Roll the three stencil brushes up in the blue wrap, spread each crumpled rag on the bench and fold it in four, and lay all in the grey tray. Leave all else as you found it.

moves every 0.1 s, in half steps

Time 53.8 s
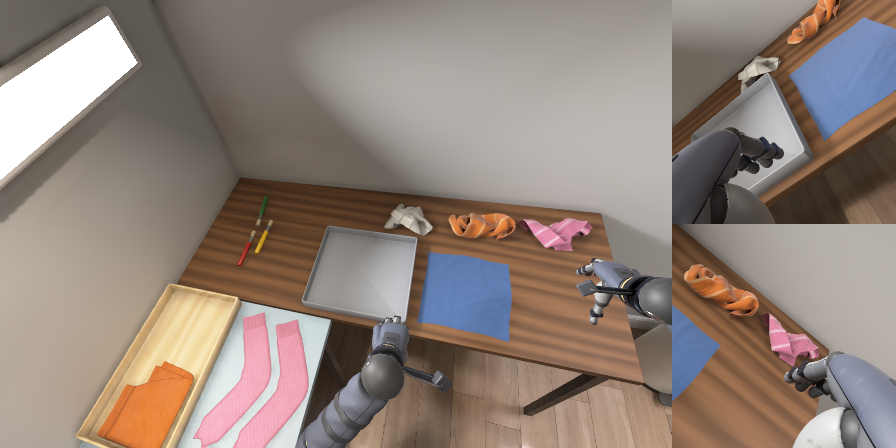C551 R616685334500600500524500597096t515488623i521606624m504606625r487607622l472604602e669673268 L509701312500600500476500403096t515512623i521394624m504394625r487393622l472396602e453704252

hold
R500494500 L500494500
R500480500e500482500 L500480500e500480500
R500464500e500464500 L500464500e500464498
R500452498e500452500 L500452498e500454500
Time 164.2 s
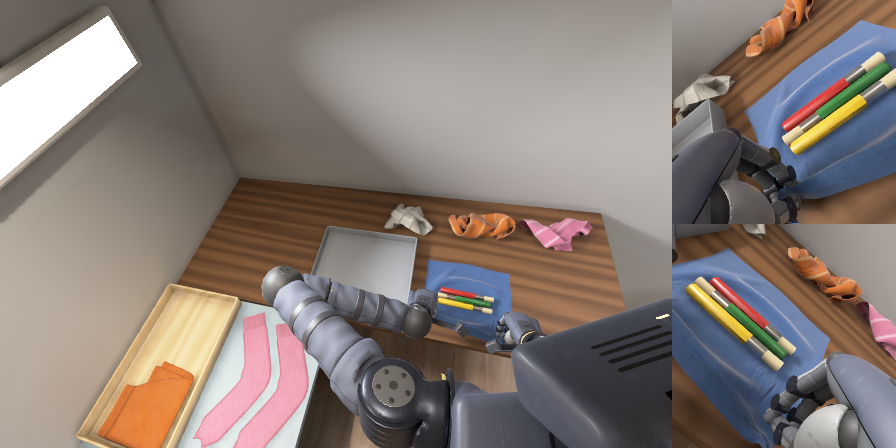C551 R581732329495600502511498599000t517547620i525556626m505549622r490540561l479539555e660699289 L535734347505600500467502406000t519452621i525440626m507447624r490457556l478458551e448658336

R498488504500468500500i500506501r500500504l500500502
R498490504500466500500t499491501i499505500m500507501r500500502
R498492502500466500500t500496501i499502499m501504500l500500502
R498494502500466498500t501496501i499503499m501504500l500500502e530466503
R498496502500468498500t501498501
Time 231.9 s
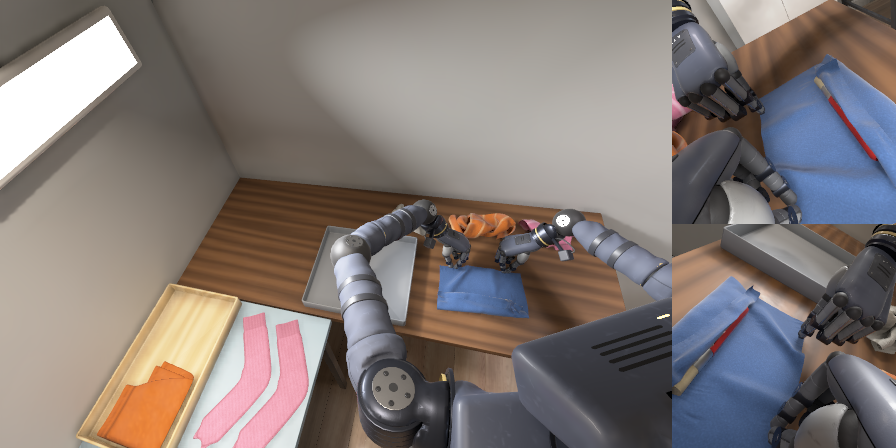C551 R598734380493598481403498523000t514542624i517552625m507544573r490540565l478539559e656671316 L561735387498598479402502518000t515461624i517445626m507456574r490460566l479461560e486660355

R502500500502500498500t501494500i500505500r500500501l501500501 L498500500502500500500t500504501i499496500
R504500498t500495500 Lt500503500i499497500
R504498498502500498500t500491501i499508501m500500501 L496498500504500500500t500505500i499496500
Rt500495501i499505501 Lt500502500i500498500
R502500498502500498500t500493500i498507500 Lt500505500i499495500
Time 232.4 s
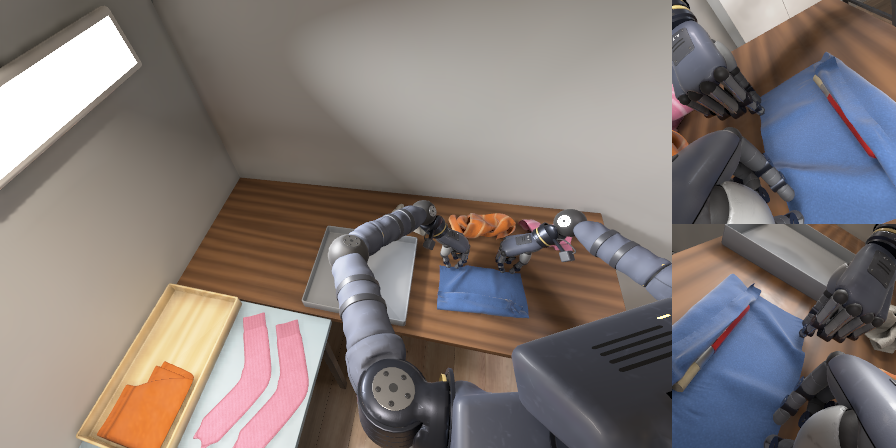C551 R599734380495598482403499523003t515534625i516560626m506544574r490540566l479539560e657671316 L561734387498598482402501518002t515466624i516441626m507456575r490460566l479461560e484659355

R502500498t500498500i499502500 L498500500502500502500t500502500i500498500
R502500500502500498500t500495500i499506500 Lt500506500i499494500
R502498500t500498500i500503500 L496498500504500500500t500502500i500498500
R502500498502500498500t500494500i499507500 Lt500506500i499494500
R502500498502500498500t500498500i500502500 L496500500502500500500t500502500i500498500
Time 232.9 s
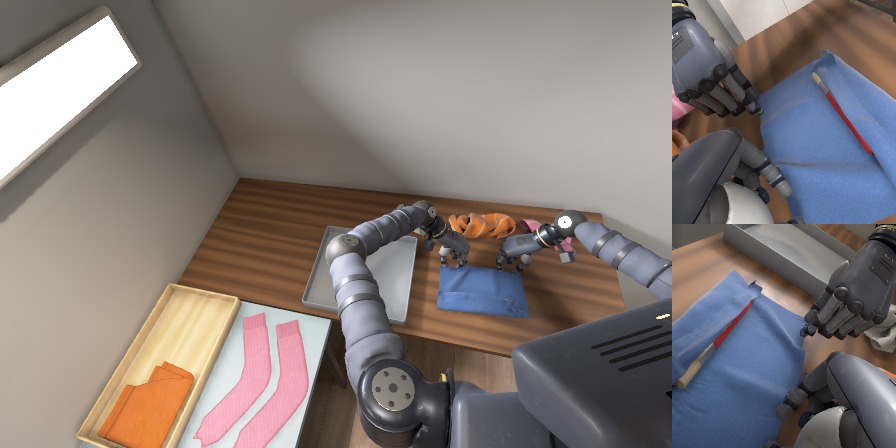C551 R600734380496599484403500523013t515528624i515566626m506544574r490540566l479539560e658671315 L560734387497599484402500518012t515472624i515435626m507456575r490460566l479461560e483658355

R504500498502500498500t501494500i500506500 L498500500502500500500t500506500i500494500
R504498498502500498500t500498500i500502500 Lt500501500i500498500
Rt500494500i499507500 L498498500502500502500t500506500i500494500
R502500498502500498500t500498500i500502500 L496498500504500502500t500502500i500498500
Rt500495500i500505500 Lt500506500i500495500
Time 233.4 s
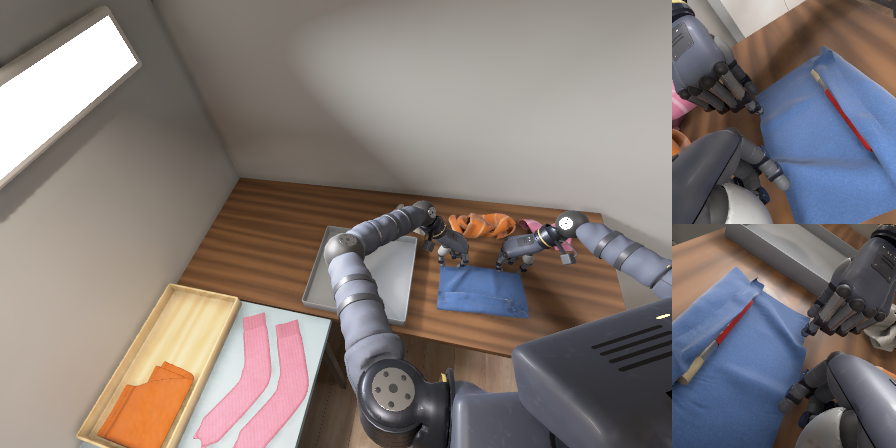C551 R601734379498599486403501524020t515522624i515572626m506544574r490540566l479539560e659670314 L559734388496599486402499518019t515477624i515429626m507456575r490460566l479461560e482657355

hold
hold
hold
hold
R500502500 L504504498
R500506500 L506508498
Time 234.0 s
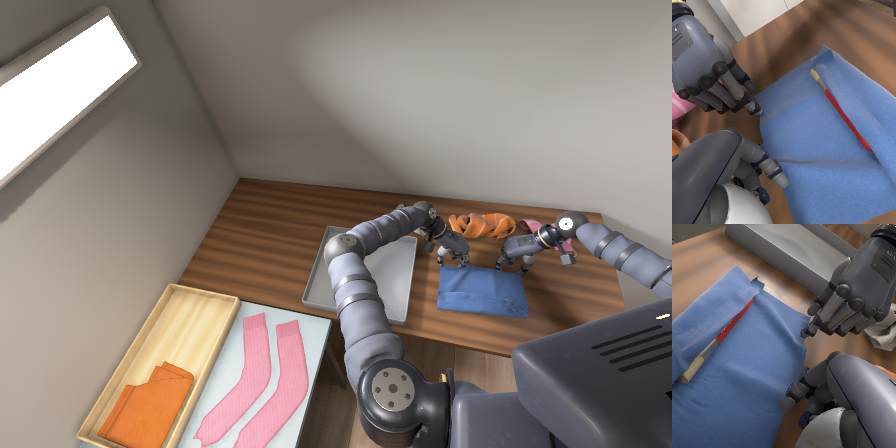C551 R601734379498599486403501523025t515519624i515575626m506544574r490540566l479539560e659670314 L560735387496599486402499518025t515481624i515426626m507456575r490460566l479461560e482657355

R500510500 L508510498
R500510500 L508508498
L506504498
hold
L500500500
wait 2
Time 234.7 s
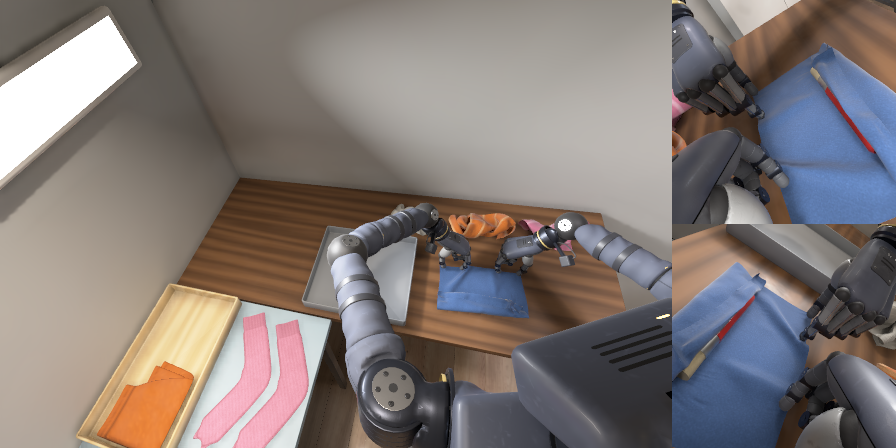C551 R601736379498599486403501523025t515519624i515575626m506544574r490540566l479539560e659671314 L561736387496599486402499518025t515481624i515426626m507456575r490460566l479461560e484659355

R500504498 L500504500
R500508498 L498508498
R500510498 L498510498
R500510498 L498512498
Ri499499500 L498514498
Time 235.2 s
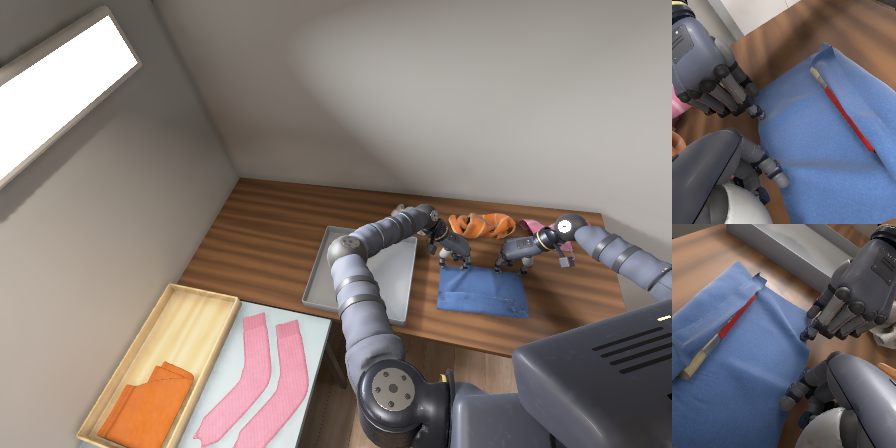C551 R600737379498599486403501524025t515519624i515575625m506544574r490540566l479539560e658672314 L561737387497599486402499518025t514481624i515426625m507456575r490460566l479461560e484659355

R502512498 Li500499500
Lt501499500
L498512498
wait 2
Ri501500500
Li500498500
hold
R502512498 Lt501499500
Li499498501
hold
Lt501496500i500502500m500500499
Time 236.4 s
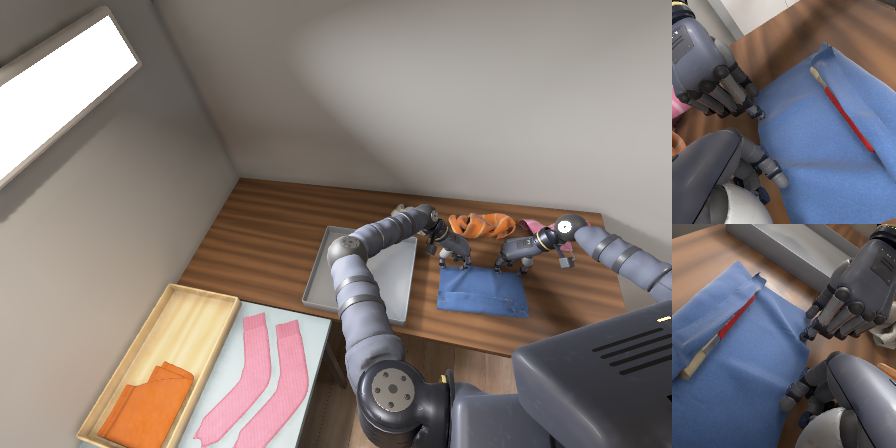C551 R600737379497599487403501524025t515519624i515574625m506544574r490540566l479539560e658672314 L561737387497599487402499518024t515481624i515426625m507456574r490460566l479461560e484659355

R500514498t500506499i500495499m500500499l500500499 Lt501490499i501508499m500500497r500500498l500500498
Rt501513498i501488498m500500497r500500497l500500498 L500512498t501484497i502514497r500500497l501500497
R500512498t501521495i502480495l500500497 Lt501481496i502518496m500500497
R500512500t502526492i503475492m500500497r500500497 L502510500m500500497r500500497l501499497
R502512500t502519494i503477493m500500497r500500497l501500498 Lt500494499i501510498m500500497r500500497
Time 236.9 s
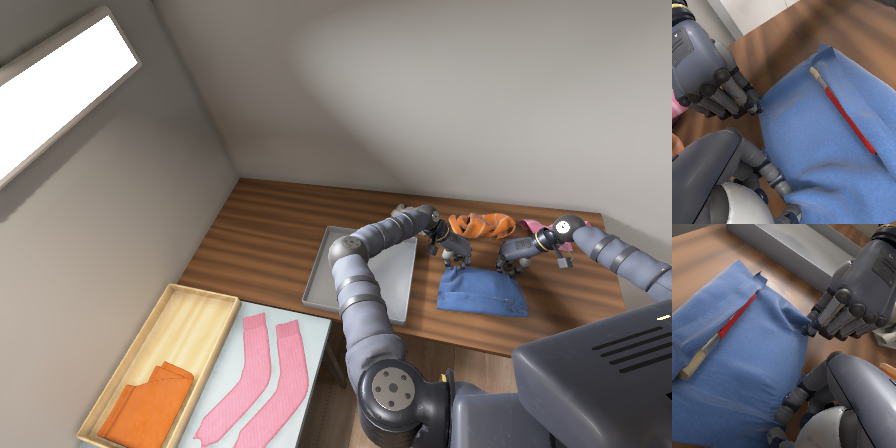C551 R600738379498599486403501524000t517541619i517555620m506543571r490540563l479539557e658672314 L562737387497599486402499518000t517460621i517442622m507456570r490460562l479460556e485660355

R500508498t501508498i501490498m500500497r500500497l501501498 L498508500t499500501i500503500m500500497l501500498
R498508498t500502500i500496500m500500497r500500497l501501498 L500508498t499504502i499498502m500500497r500500497l500500498
R498510500t500500501i500499501m500500497r500500497l500500498 L500510498t499505502
R498512500t499498502i499501502m500500497l500500498 L500512498t499506502i499496502m499500500r500499500l500499500
R498512500t499497502i499503502r500500498 L500512498t499508502i499493502m499500505r500499503l500500502
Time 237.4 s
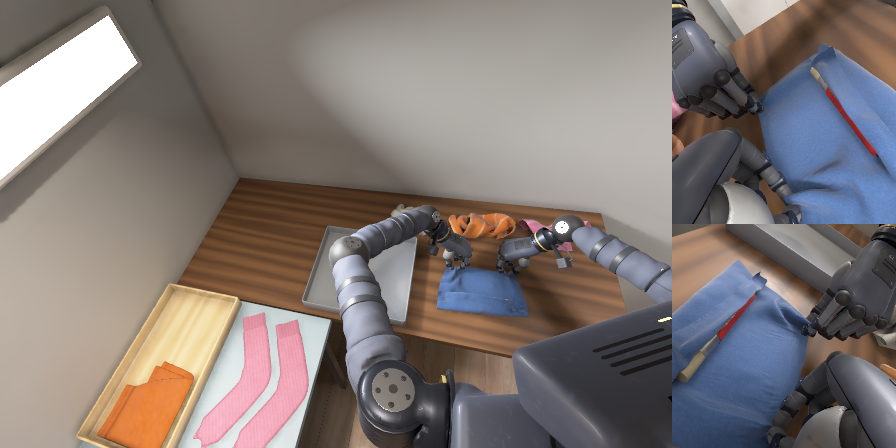C551 R599738379498599486403501524000t516540621i517554622m506544566r490540559l479540553e657672314 L562737387497599487402499518000t516462622i516443623m506456567r490460560l479460554e485660355

R498514500t499496502i499505502m500500501r500501500l500500501 L502512498t499510503i499492503r500501504l500501505
R498514500t499492502i499508502m500500502r500500502l500500503 Lt499510503i499492503m500500503
R498514500t499490503i498511503m500500507r500500505l500499503 L500514500t499510502i498491502m500500502r500501503l500500504
Rt499489503i498511503 Lt499509502i498491502m500500502
Rt499489503i498511503m500500505l500500502 Lt499509502i498491502m500500502
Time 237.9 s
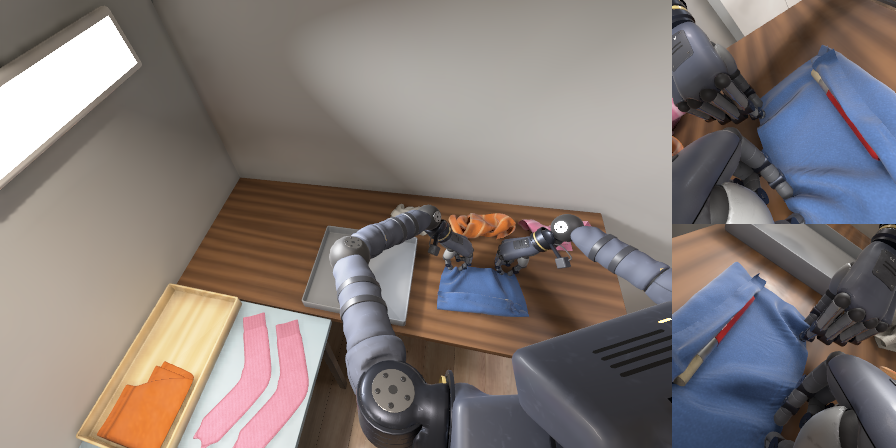C551 R598737379498599486403501524001t516535623i516559624m506543572r490540563l479539556e657672315 L563737386497599487402499518007t515469624i516438625m506457572r490461565l478461560e485660355

Rt498489503i498511503r500500502l500500502 Li498491502m500500502r500499501
Rt498489502i498511502m500500502r500500502 Lt499507501
R502516500t498488502i498512502r500500502l500500502 Li498492501r500499501
Rt498487502i498513502 Li499492501
Rt498486503i498513503r500500501
Rt498486503i498513503
Rt498486503i498514503 Lt500499501i500498501
Rt498485502 L498516500t501493499i501506499m500500499r500500499l501500499
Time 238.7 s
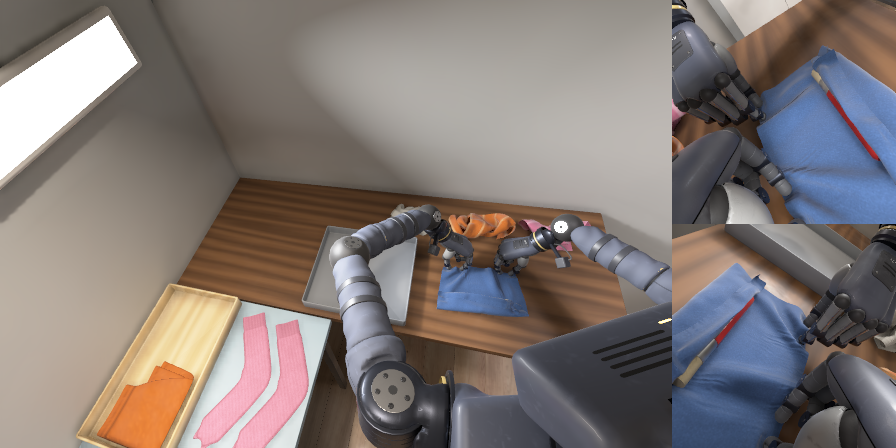C551 R598737379498599487403501524005t515532624i516562625m506543574r490540566l478539559e657672315 L563737386497599487402499518012t515473625i515435625m506456574r490460566l478460560e485660355

Ri498515502 Lt501483496i502515496m500500497r500500497l500500497
Rt498485501 L500514500t502473490i504525490l501500497
Rt498486501i497515502 L502512500t502474490i504523490m500500497r500500497
Ri497516502 L504510500m500500497r500500497l501499498
L504510500t502480491i504518492m500500497l500500498
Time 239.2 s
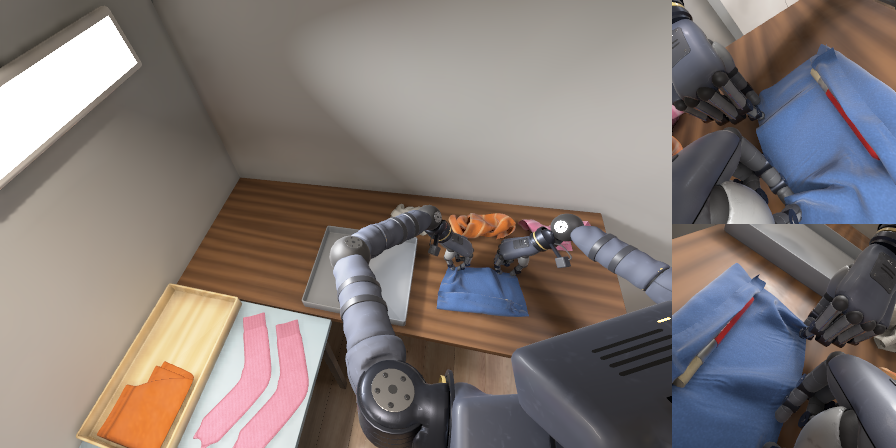C551 R598737379498599486403501523010t515528624i515562625m506543574r490540566l478539559e657672315 L563737386496599487402499518000t516460622i517446623m506456570r491460562l479460557e486660355

Ri498517502 L504512500t502478490i504520490m500500497r500500497l500500498
Ri497517502 Lt502477490i504521490m500500497l500500498
Rt499488502i497518502 L502512500t502477489m500500497r499500497l500499498
Lt502476489i504522489m500500497l500499498
Rt499490502 L502514500i504523489m500500497r500499498l500499498
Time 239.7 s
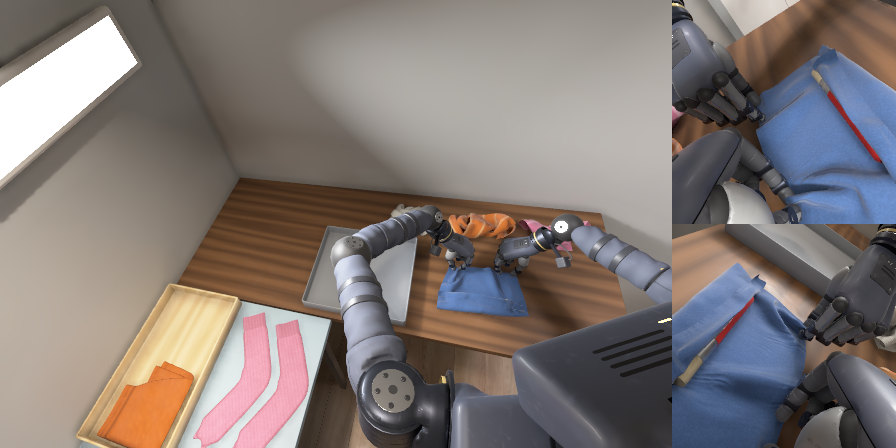C551 R598737379498599486403501524012t515527625i515563625m506543574r490540566l478539559e657672315 L564737386496599487402499518000t516460622i517447623m506456565r490460558l479459553e486660355

L502512500t502475489l500499498
Rt499490501i497518501 Li504523488m500499498r500499499
Rt499491501 L502514500t502474488i504523488r499499499
Lt502473488r499499499
L500512500r500498499
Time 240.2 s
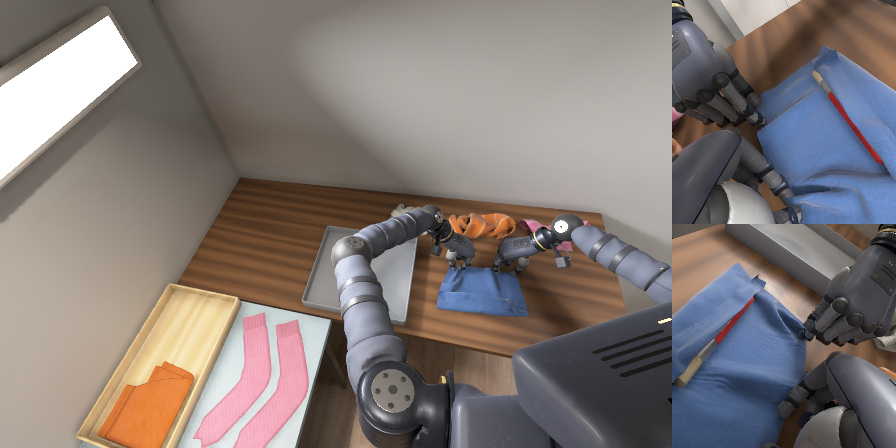C551 R598737379498599487403501524014t515527625i514569625m506543574r490540566l478539559e657672315 L564737386496599487402499518000t516460623i517447624m506455563r490458556l478458551e486660355

Rt500502499i501500500 Li505524487
Rt501509498i502492499m500500498r500501498l501500499
Rt501514496i502486497m500500497r500500497l501500497 Lt503473487
Rt501518495i502482495m500500497
Rt501511496m500500497r500500497
Rt500503499i500497499m500500497r500500497l500500498
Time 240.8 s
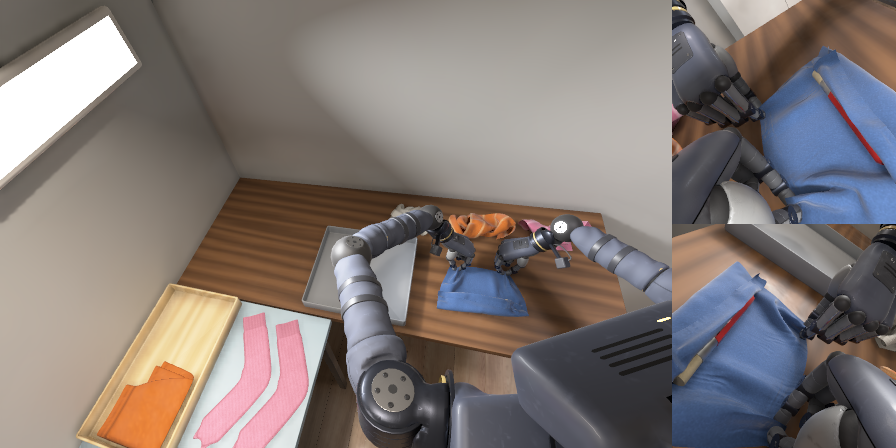C551 R598738379498599486403501524000t516541621i517556622m506543571r491540562l479539556e657673315 L564737386496599486402499518000t516460623i517447624m506455563r490457556l478458551e486660355

Rt500499501i500501501m500500497l501501498
Rt499496502i499504502m500500497r500500497l500501498
R504508498t499495502i499505502m500500497r499501498l500501498
R504502498t499495502l500500499
R502500498i499505502m500500501r499501501l500500501
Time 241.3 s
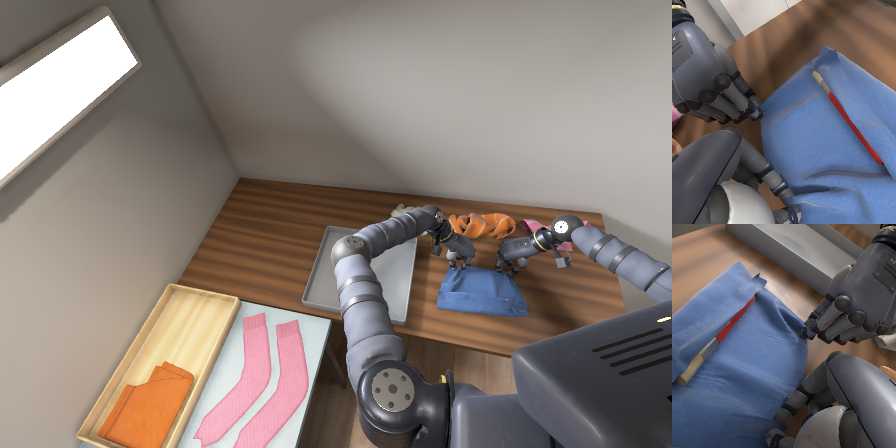C551 R599737379498599486403501524000t516538623i516558623m507544566r490541559l479541553e657672315 L564737386496599486402499518000t516460623i517447624m506455563r490457556l478458551e486660355

R500498500t500497501
R502498500t500496501i500504501m500500502r500500502
Rt500494501i500504501m500500502r500500502l501498503
R504500502500500498500t500490501i500508501m500500502
R506500502t500494500i499504500m500500502r500500502l500500502
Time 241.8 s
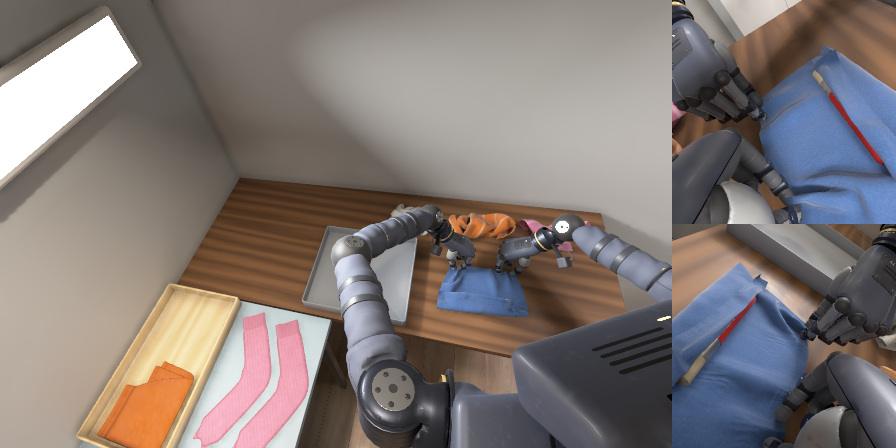C551 R599737379499599486403502524009t515530624i516565626m507543569r490541562l479539557e658672314 L564737386496599486402499518000t516460623i517447624m506455563r490457556l478458551e486660355

R508500500500500496500t500490500i499508500m500500502r500500502l500500502
R506502500t500497500i500502500m500500502r500500502
R504502502498500498500t500493500i500506500m500500502r500500502l500500502
Rt500496500m499500502r500500502
R500504502i500504500m499500502
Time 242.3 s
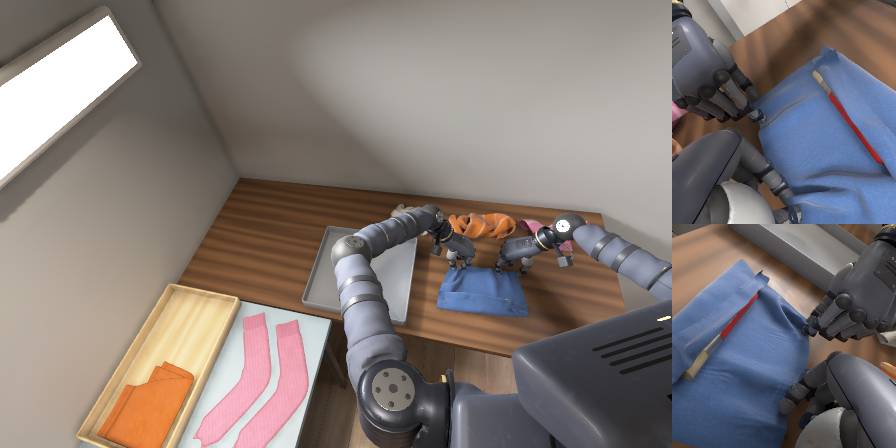C551 R601736379501599485403504523023t515521624i515573625m506543572r490541565l478539559e658671315 L564737386496599486402499518000t516460623i517447624m506455563r490457556l478458551e486660355

R500506502m500500502
Rl501500500
R500508502i499502500
hold
R502508500i499503500
hold
Ri499504500
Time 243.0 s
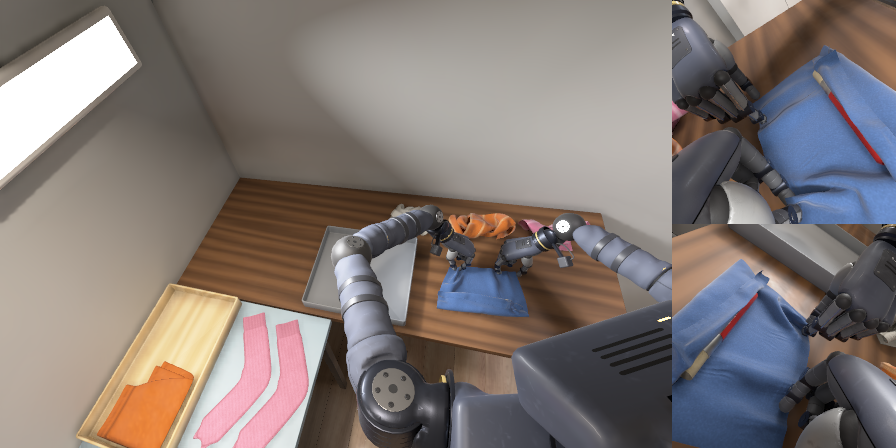C551 R600737379500599486403504523024t515519624i515573625m507543574r490541565l479539559e658671314 L564737386496599486402499518000t516460623i517447624m506455563r490457556l478458551e486660355

Ri499503501
R500510502
R500512502i499504501
hold
R502514500
hold
Ri500506501
hold
Rt500501500i500502500
R500514500t500505500i500496500m500500499l500500499
Rt500503500i500499500m499500500l500499500
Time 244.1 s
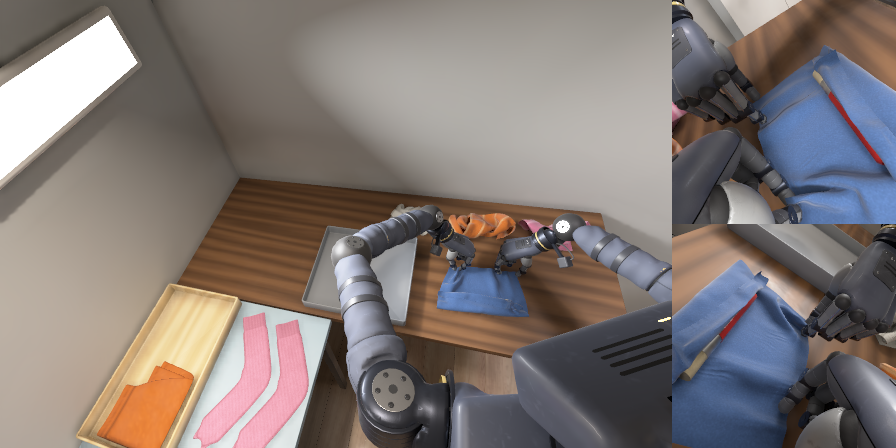C551 R600737379500599486403503524020t515522624i515571625m506543574r490541565l479539559e658672314 L564737386496599486402499518000t516460623i517447624m506455563r490457556l478458551e486660355

R500514500t500505499i500495499l500499500
R500514500t500501500i500499500m500500501l500500501
R500514500t500505499i500495499m501500500l500501500
Rt501513497i501488498m500500497r500500497l501501498
R500514500t502523493i503478494
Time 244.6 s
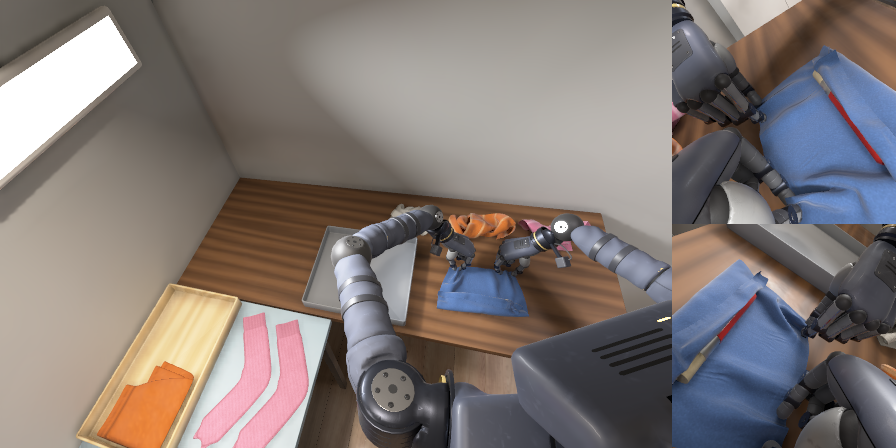C551 R599737379500599486403503524006t516532622i516562623m506543572r490541564l479540558e657672315 L564737386496599486402499518000t516460623i517447624m506455563r490457556l478458551e486660355

Rt502525492i503477492m500500497r500500497l501500497
R498510500t501516494i502485494m500500497r500500497
R500510500t501510497i502490497m500500497l500500498
R498510502t501508498i502492498m500500497r500500497l500500498
R498512502t500504499i500495499m500500497l500501498
